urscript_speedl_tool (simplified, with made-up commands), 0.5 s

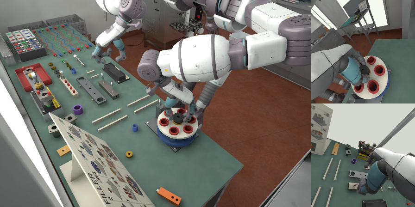R -186 485 813, 0 100 0, -95 0 -32, 26, tips 24 26 134, 25 90 136, 9 54 93. L 112 597 594, 0 100 0, -100 0 1, 37, tips 25 -29 153, 34 -86 155, 8 -87 154. Base. Camera 710, 2 67 75, 100 -3 0

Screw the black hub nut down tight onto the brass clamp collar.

right: speedl(in_tool([0.000, 0.000, 0.000, 0.00, 0.00, 0.00]), a=5)
right: rq_move(199)
right: set_thumb([0.000, 0.000, 0.000])
right: set_index([0.000, 0.000, 0.000])
right: set_middle([0.000, 0.000, 0.000])
left: speedl(in_tool([0.000, -0.001, 0.000, -0.01, 0.00, -0.88]), a=5)
left: rq_move(164)
left: set_thumb([0.008, 0.018, 0.002])
left: set_index([0.001, -0.013, 0.001])
left: set_middle([0.000, -0.011, 0.001])
set_base([0.000, 0.000, 0.000])
